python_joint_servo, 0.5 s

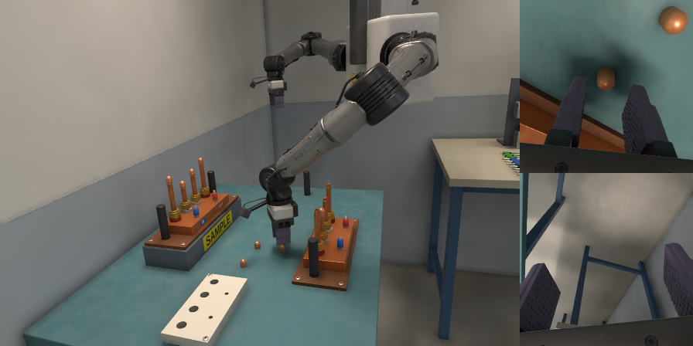R joints 5 102 -13 138 -87 76 -135, 308 -399 323, 0 0 -100, 0 -100 0, 94. L joints 79 48 -121 92 79 -51 -130, 485 322 49, 0 0 -100, 0 -100 0, 34. Torso joints 499. Base. Camera 675 1197 519, -16 -94 -30, -98 19 -8
right.servo_j([0.090, 1.784, -0.220, 2.402, -1.520, 1.329, -2.349])
right.gripper.move(0.094)
left.servo_j([1.380, 0.840, -2.118, 1.614, 1.374, -0.898, -2.264])
left.gripper.move(0.034)
torso.move(0.499)
base.move(0.000, 0.000, 0.000)

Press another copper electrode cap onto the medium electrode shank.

left.servo_j([1.308, 0.805, -2.111, 1.537, 1.357, -0.841, -2.277])
left.gripper.move(0.000)
